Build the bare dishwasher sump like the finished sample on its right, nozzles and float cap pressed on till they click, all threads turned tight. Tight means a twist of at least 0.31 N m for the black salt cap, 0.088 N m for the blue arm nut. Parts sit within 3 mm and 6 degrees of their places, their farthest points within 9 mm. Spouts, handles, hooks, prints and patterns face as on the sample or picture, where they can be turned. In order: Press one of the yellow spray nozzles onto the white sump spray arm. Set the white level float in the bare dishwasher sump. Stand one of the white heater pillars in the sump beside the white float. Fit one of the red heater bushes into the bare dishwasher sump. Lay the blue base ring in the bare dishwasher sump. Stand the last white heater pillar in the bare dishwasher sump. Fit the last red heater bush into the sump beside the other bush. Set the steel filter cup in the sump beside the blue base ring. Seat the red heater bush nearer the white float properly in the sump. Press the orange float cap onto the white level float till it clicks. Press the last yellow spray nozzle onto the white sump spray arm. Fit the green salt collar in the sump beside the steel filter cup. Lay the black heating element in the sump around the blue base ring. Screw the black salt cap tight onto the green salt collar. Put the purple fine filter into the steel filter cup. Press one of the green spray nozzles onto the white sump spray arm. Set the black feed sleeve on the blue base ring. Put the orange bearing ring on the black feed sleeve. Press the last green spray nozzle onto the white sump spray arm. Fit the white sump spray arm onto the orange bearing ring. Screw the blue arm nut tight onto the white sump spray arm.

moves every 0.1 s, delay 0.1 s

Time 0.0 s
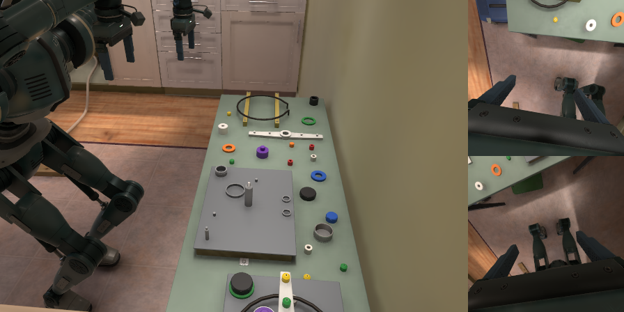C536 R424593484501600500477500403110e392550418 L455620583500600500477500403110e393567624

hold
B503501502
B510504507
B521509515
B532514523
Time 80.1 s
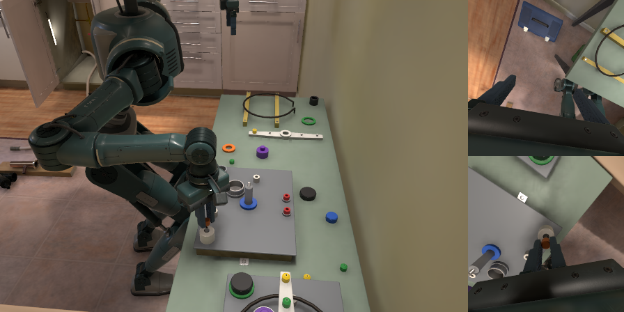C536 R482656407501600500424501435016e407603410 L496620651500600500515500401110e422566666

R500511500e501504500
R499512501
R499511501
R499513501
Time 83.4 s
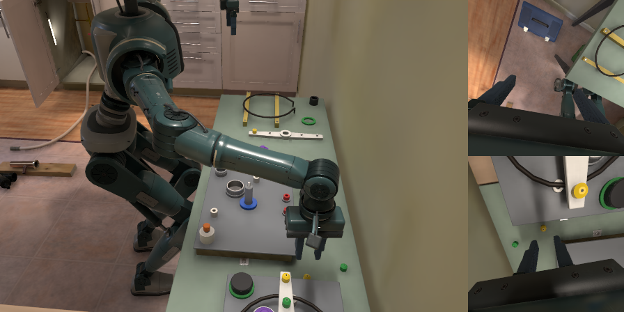C536 R540659384501600501400501502030e470595411 L496620651500600500515500401110e422566666

R500500499500500500500
hold
hold
R500507500
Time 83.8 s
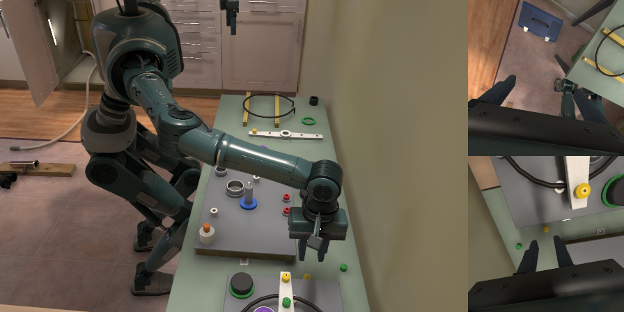C536 R541659384501600501400501505030e471595411 L496619651500600500515500401110e422566666

R499514500
R500525500
R500533500
R500537500
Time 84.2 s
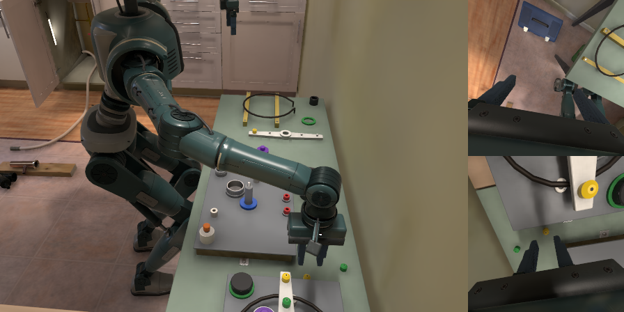C536 R541664384501600501400501505030e472597412 L496619651500600500515500401110e422566666

R499533499
R500522500
R500510500
hold
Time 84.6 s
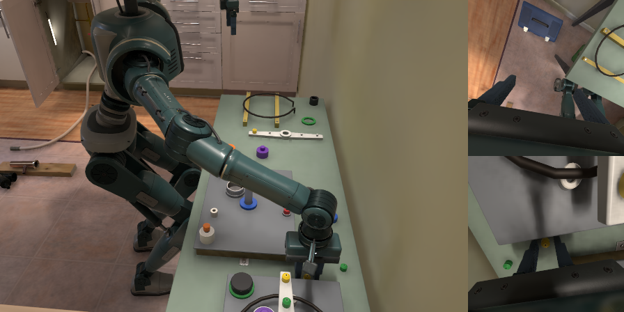C536 R541677384501600501400501505030e475601413 L496620651500600500515500401110e422566666

hold
R500500500500500500470
hold
hold
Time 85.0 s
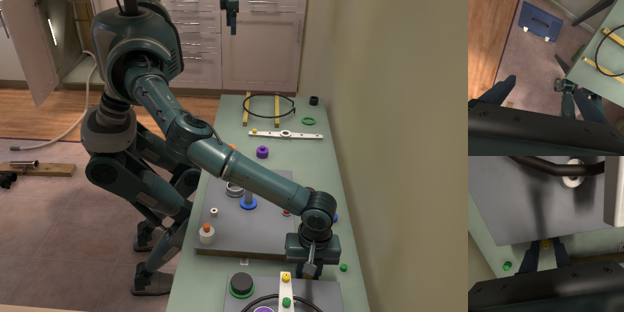C536 R541678384501600501400501505022e475601413 L496620651500600500515500401110e422566666

hold
hold
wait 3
R500492500
R500481500
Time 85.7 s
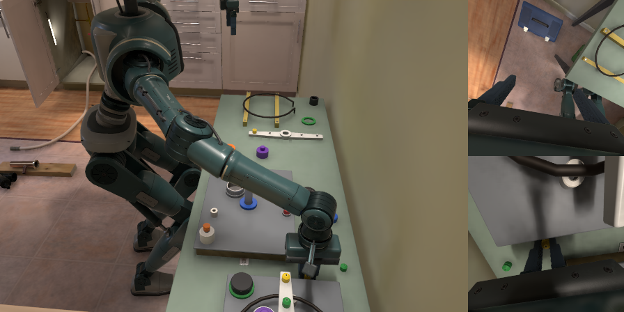C536 R541678384501600501400501505015e475601413 L496620651500600500515500401110e422566666

R500466500
R500457501
R502462507
R504474515
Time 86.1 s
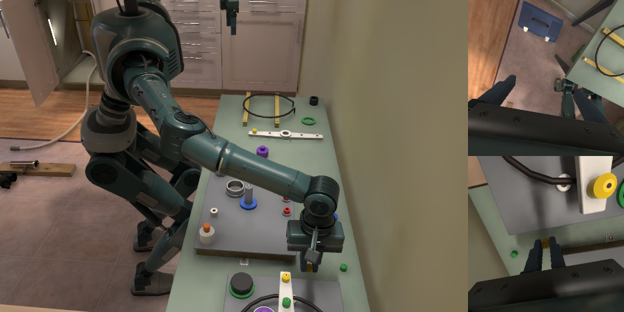C536 R541665384501600501400501505015e472597412 L496620651500600500515500401110e422566666

R508487531500499500500
R512495545
R514501553500499500500
R514505554500499501500
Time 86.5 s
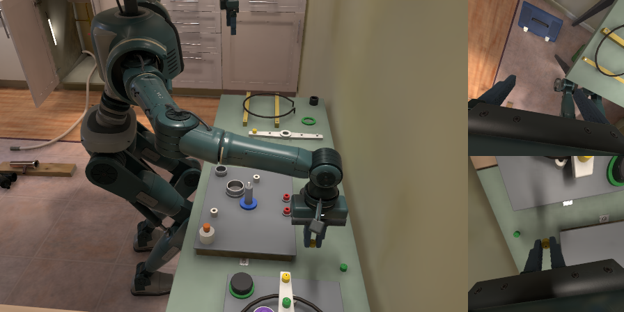C536 R544658396502600500400502504015e470596411 L496619651500600500515500401110e422566666

R514507554e514497507 Le500500499
R514509554501498500500
R514509553
R513510553
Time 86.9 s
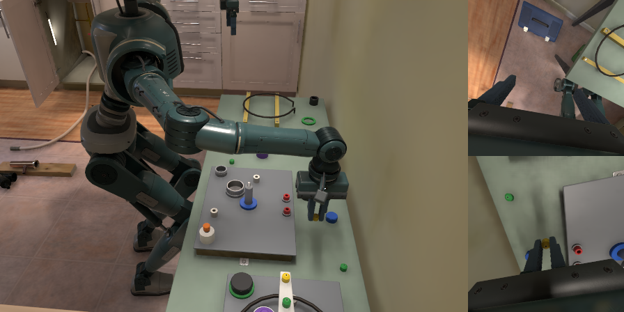C536 R550661418501600500400501502015e476595413 L496620651500600500515500401110e422566666

R513510553500499500500
R514511553
R513512551500498500500
R512511548e524500520
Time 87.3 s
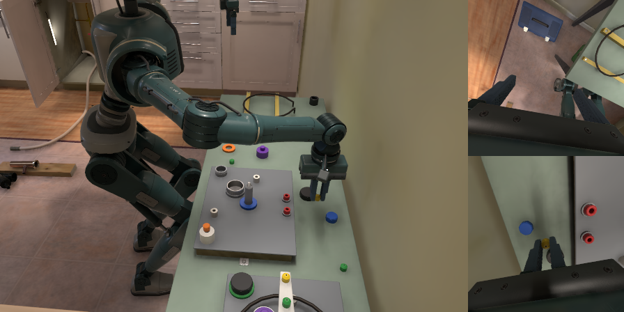C536 R555665440501600500400501501015e485596420 L496619651500600500515500401110e422566666

R509508537
R506504524500499500500
R503502511
R501500504
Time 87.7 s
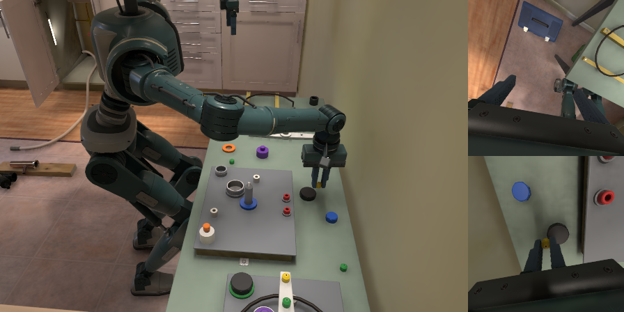C536 R559668456501600500400501499015e493596427 L496620651500600500515500401110e422565666

hold
hold
hold
B502505500
B504513500
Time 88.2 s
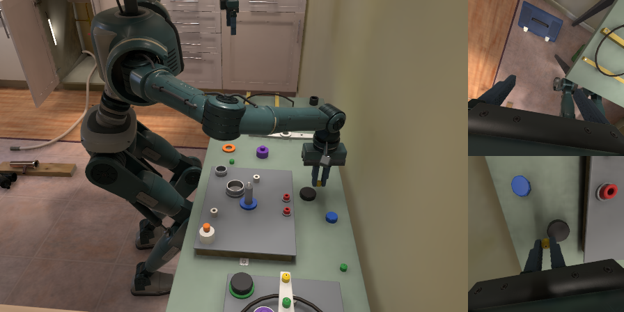C536 R560668457501600500400501499015e493596427 L496619651500600500515500401110e422565666

B506519500
B506519499
B504512499
hold
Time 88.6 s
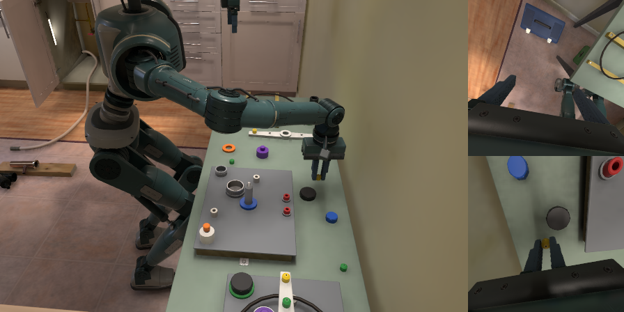C536 R561668464501600500400501499015e494596434 L497620659500600500515500401110e423565673

B500500500
B500501500
B501503500
B501504500
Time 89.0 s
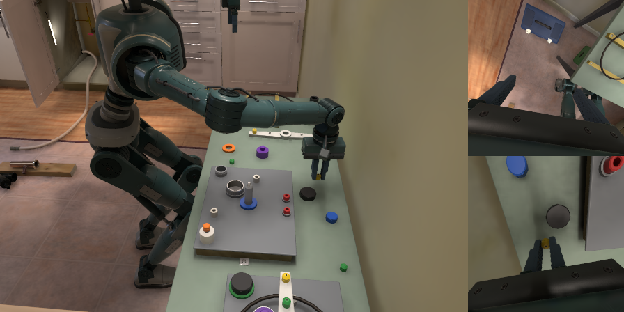C536 R561668465501600500400501499015e494596435 L497619659500600500515500401110e424565674

B501504500
B502505500
B502506500
B502507500
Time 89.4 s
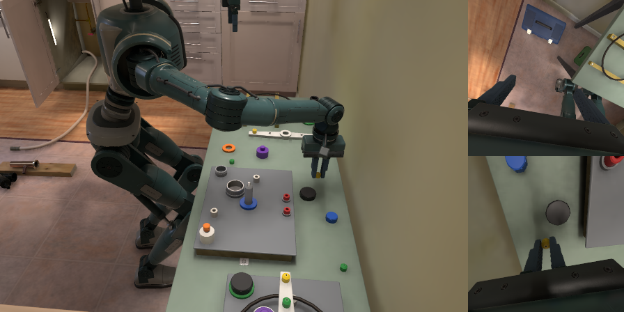C536 R561668467501600500400501499015e495596437 L497619661500600500515500401110e424565676

B502508500
B503508500
B503509500
B503509500
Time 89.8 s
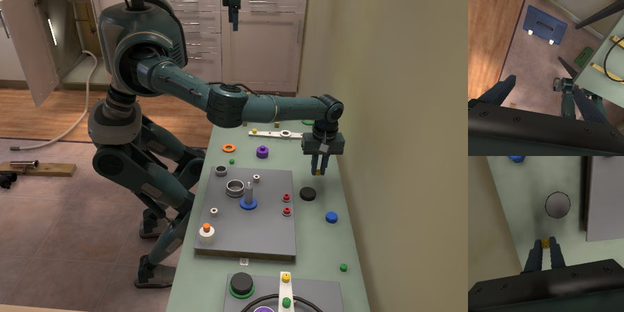C536 R562668470501600500400501499015e495596440 L498620665500600500515500401110e425565679

B503510500
B504510500
B504510500
B503510499
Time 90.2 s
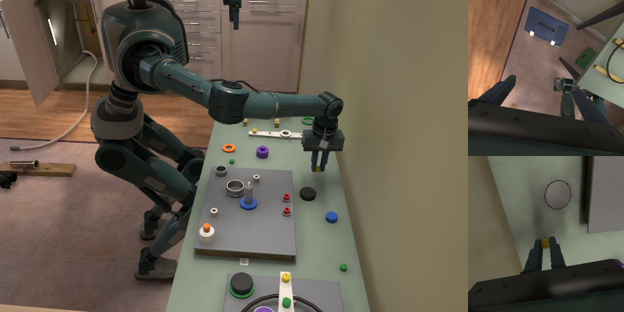C536 R562668474501600500400501499015e496596444 L499620669500600500515500401110e425565683

B503511499
B503511500
B504511500
B504510500
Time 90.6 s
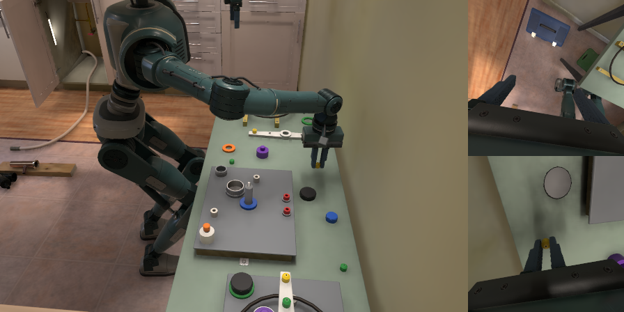C536 R563668479501600500400501499015e496596449 L499620673500600500515500401110e426565688

B503510500
B503510500
B503510500
B503509500
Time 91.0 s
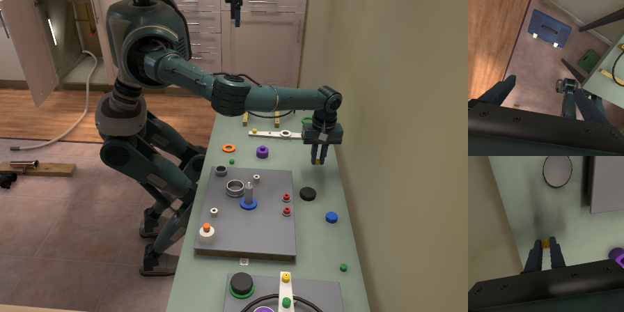C536 R564668483501600500400501499015e497596453 L500619678500600500515500401110e427565692

B503509500
B503508499
B502508499
B502507500
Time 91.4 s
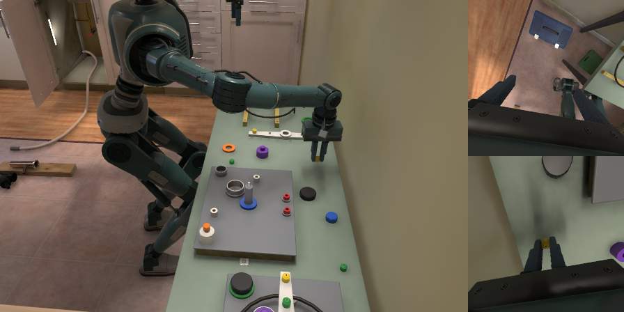C536 R564668487501600500400501499015e498596457 L501620681500600500515500401110e428565696

B502506500
B502505500
B501504500
B501503500
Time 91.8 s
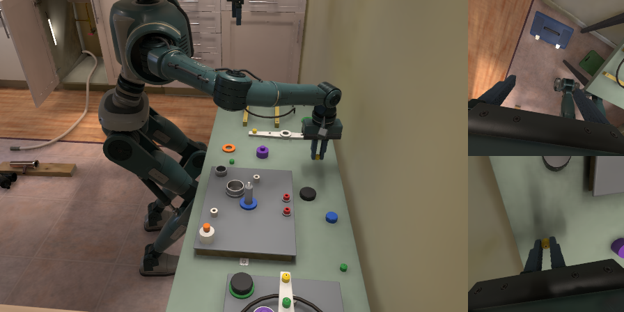C536 R565668489501600500400501499015e498596459 L501620684500600500515500401110e428565699

B501503500
hold
hold
hold
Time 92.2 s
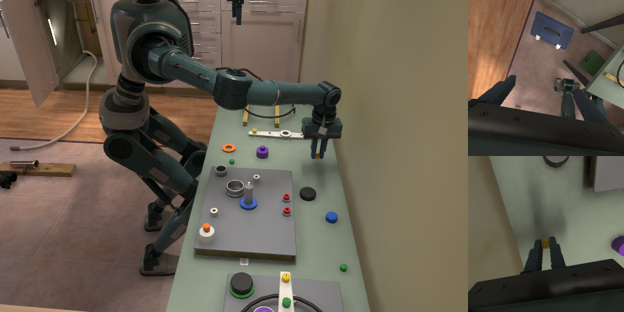C536 R565668490501600500400501499015e498596461 L501620685500600500515500401110e428565700

hold
hold
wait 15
R501498508
R503497518
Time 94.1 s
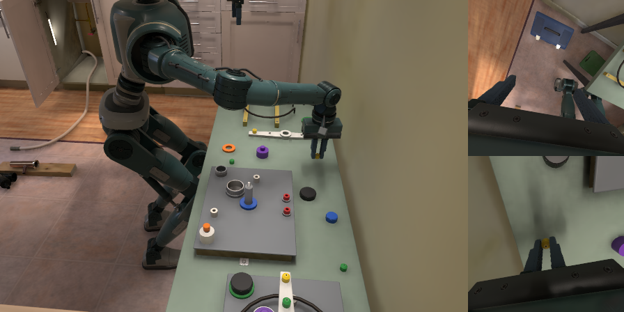C536 R565668490501600500400501499015e498596461 L501620685500600500515500401110e428565700

R507496534
R509497546
R510499553500499500500
R510501555
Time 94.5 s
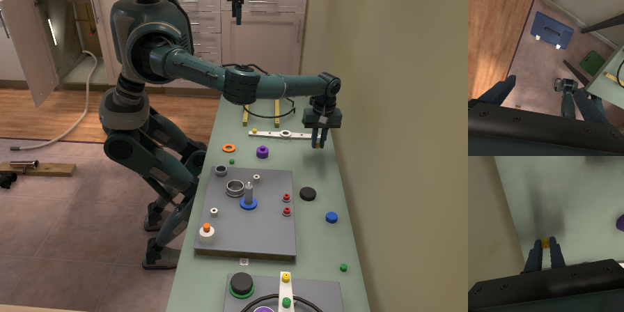C536 R568667505501600500400501499015e504596467 L501620685500600500515500401110e428565700

R510502555
R510503551
R508503539
R505502526
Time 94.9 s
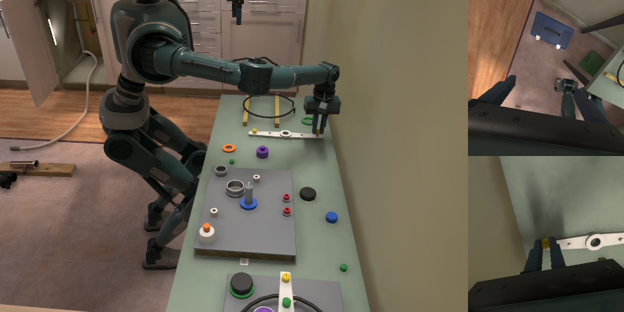C536 R572668527500600500400500498015e513598482 L501620685500600500515500401110e428565700

R502501512
R501500504
hold
hold
R500506499
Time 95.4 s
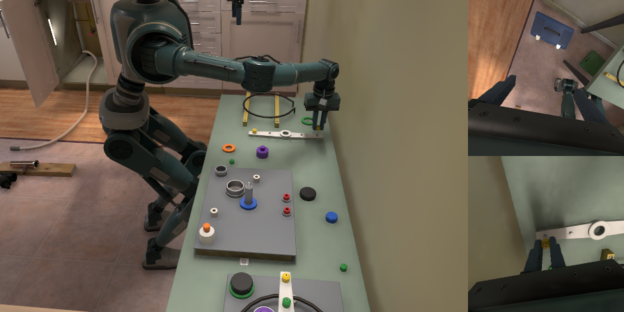C536 R573668532501600500400501498015e515598487 L501619685500600500515500401110e428565700

R501512499
R501513499
R501510500
R500512500
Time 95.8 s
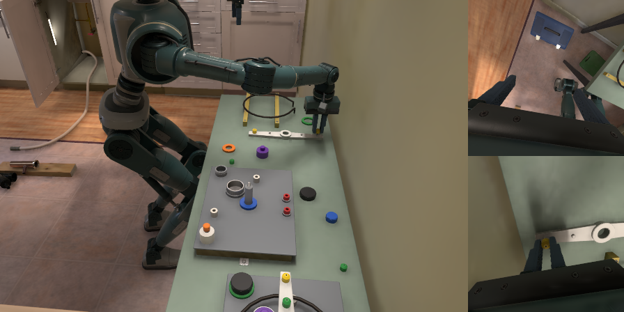C536 R573672532500600500400500498015e515600488 L501620685500600500515500401110e428565700

R499515500e500503502
R498518499
R497521499
R497521499
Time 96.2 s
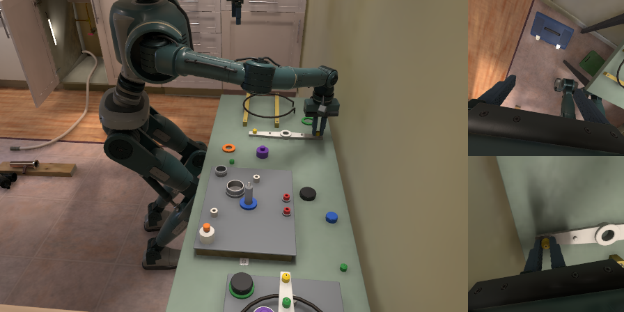C536 R574674532502600500400502498015e516600488 L501619685500600500515500401110e428565700

hold
hold
R498508499
R499502499500499501510
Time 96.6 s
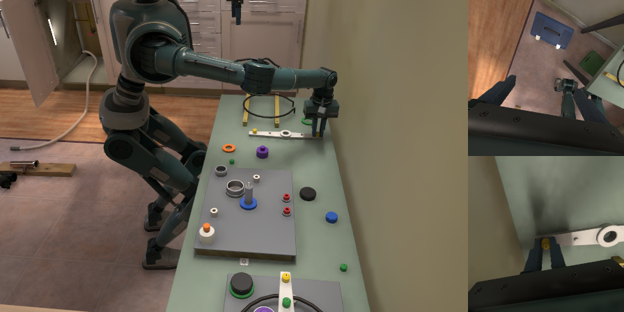C536 R574675532502600500400502498015e516601488 L501620685500600500515500401110e428565700

R499500500
hold
R500499500
hold
hold
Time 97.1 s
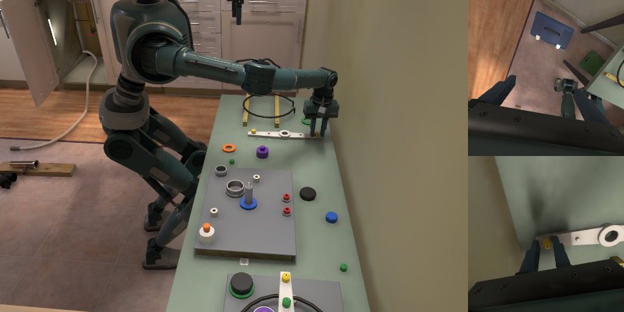C536 R573675532501600500400501497025e515601488 L501619685500600500515500401110e428565700

R500492500
R500484502
R500478510
R498479521500501500540
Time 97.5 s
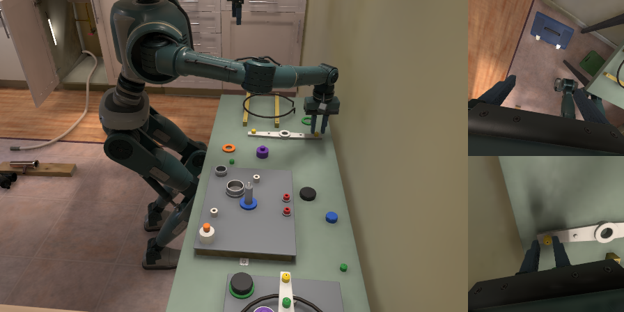C536 R573671532501600501400501498025e515599488 L501619685500600500515500401110e428565700

R497487536500500500540
R496498546500500500540
R496510548
R496517544
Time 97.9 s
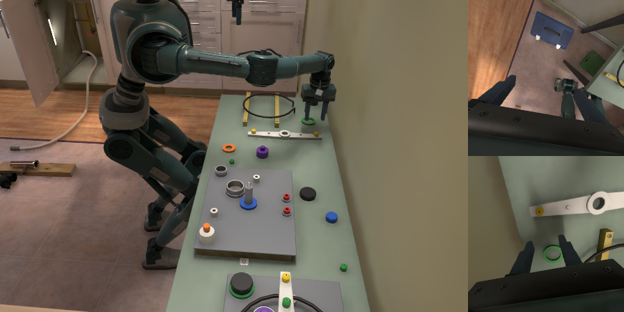C536 R572667548501600501400501498052e518597495 L501620685500600500515500401110e428565700

R496516533
R498511521
R499505510
hold
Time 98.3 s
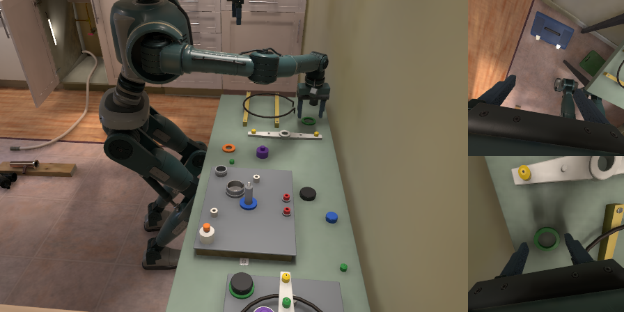C536 R571672560501600500400501498069e520601507 L501619685500600500515500401110e428565700

R500500500
hold
R500501500
R500506500
R500511501
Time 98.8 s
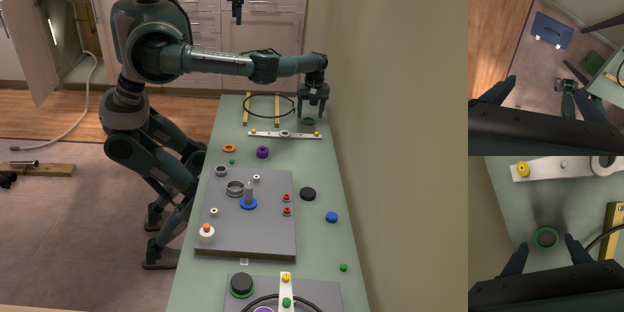C536 R571673560501600501400501498069e520601507 L501619685500600500515500401110e428565700

R500510501
R500506500
R500505499
R500505500
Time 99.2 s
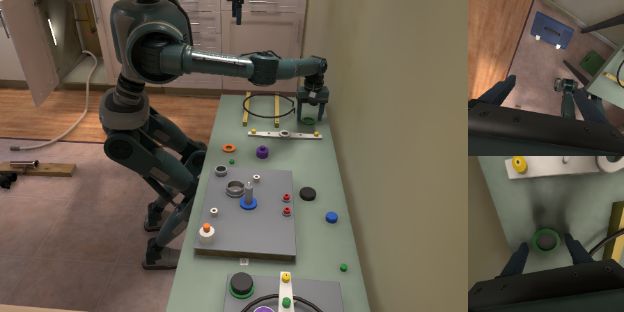C536 R571676560501600501400501498069e520603508 L501619685500600500515500401110e428565700

R500503500
hold
R500500500500500500478
hold
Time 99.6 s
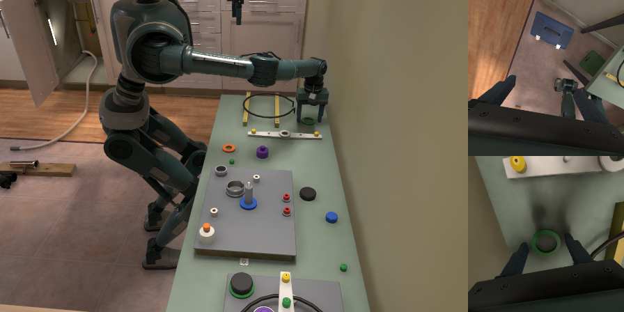C536 R571678560501600501400501498069e520604509 L501620685500600500515500401110e428565700

hold
hold
hold
hold
R500500500500500500492
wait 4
R497492496
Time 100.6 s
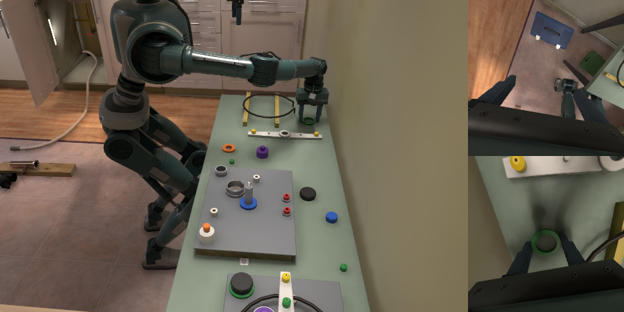C536 R571678560501600501400501498054e520604509 L501620685500600500515500401110e428565700

R493484492
R485475482
R477472472
R470473464
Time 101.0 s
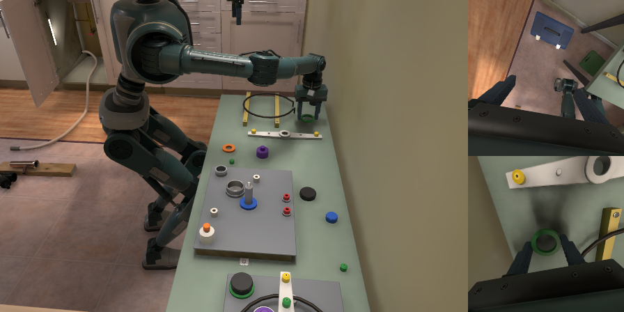C536 R568672557501600501400501498054e519600502 L501620685500600500515500401110e428565700

R466477461e483480450
R463483458
R462487457
R462491456
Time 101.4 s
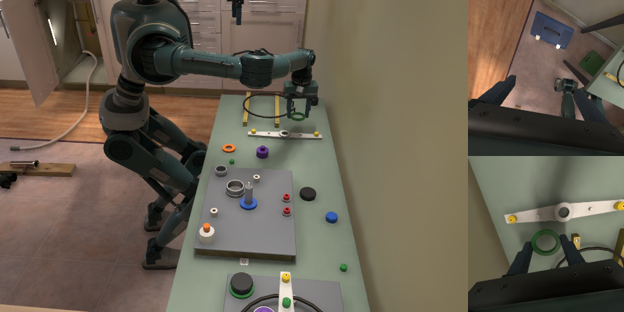C536 R554662542502600501400502498054e512592481 L501620685500600500515500401110e428566700

R462493456
R462495457
R462496456
R462498456
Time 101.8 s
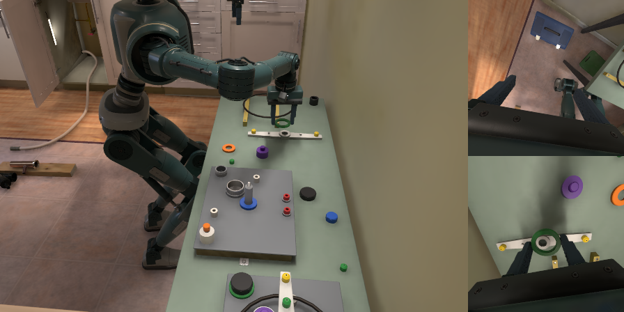C536 R538659524502600501400502498054e498591461 L501619685500600500515500401110e428566700

R462499456
R462500456
R461500456
R461501456499500501500
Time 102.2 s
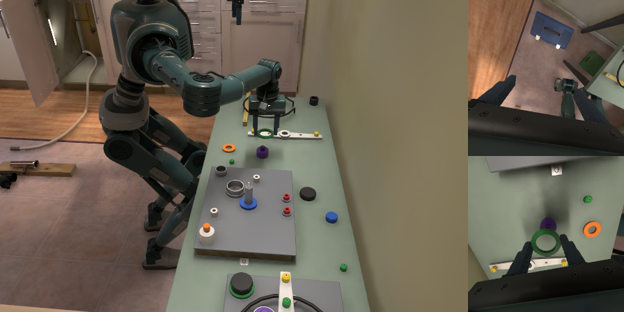C536 R522658506502600501400502498054e477594446 L501620685500600500515500401110e428566700

R462501457
R462502457
R462502456
R462502457e430510502
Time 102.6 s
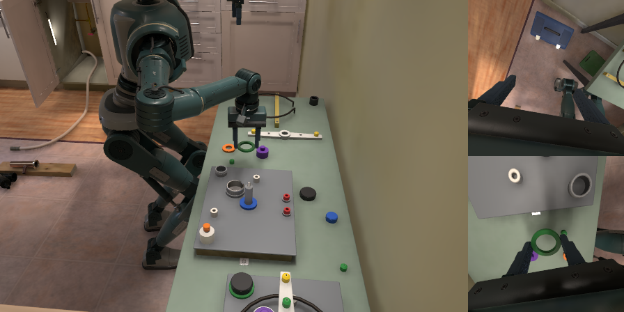C536 R506659488501600500400501498054e450598438 L501620685500600500515500401110e428566700

R465502460e434510507
R473501470e452507509
R482500479500500501500e468504507
R491500490
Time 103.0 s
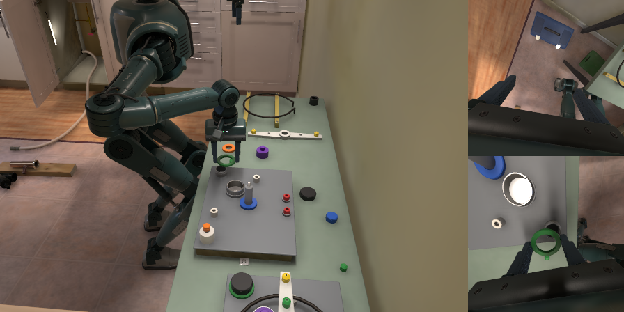C536 R492660472502600501400502498054e424602440 L501619685500600500515500401110e428565700

hold
R500500500
hold
R500501500
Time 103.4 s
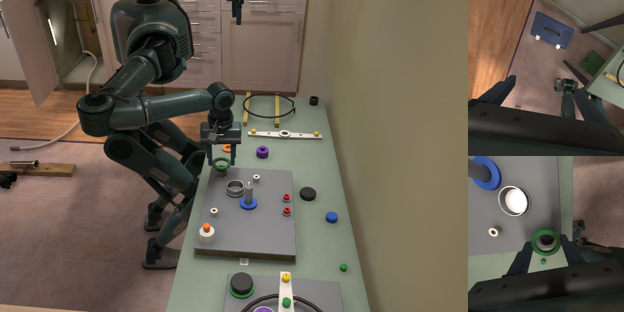C536 R490660470501600500400501498054e420602441 L501620685500600500515500401110e428566700

R499505501
R498510502
R499511501
R500510501
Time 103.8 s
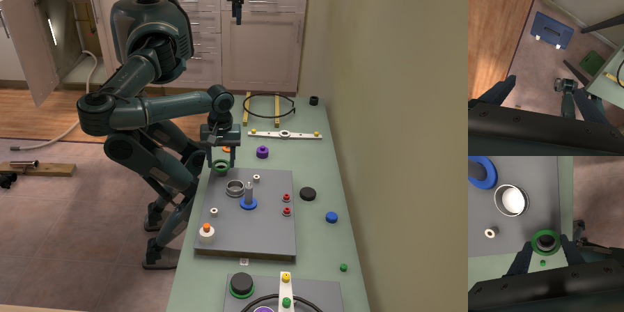C536 R489662470501600501400501498054e420602441 L501620685500600500515500401110e428565700

R500512500
R500515500
R500512500
R500507500
